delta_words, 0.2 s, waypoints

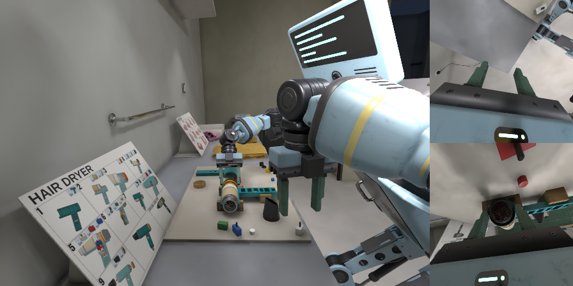R 43 365 820, -4 74 -67, 100 0 -6, 58. L 156 229 385, 0 100 0, 99 -1 15, 58. Base. Camera 424, -1 23 97, 100 5 0

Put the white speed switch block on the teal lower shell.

R right 0 L right 0 B500500500
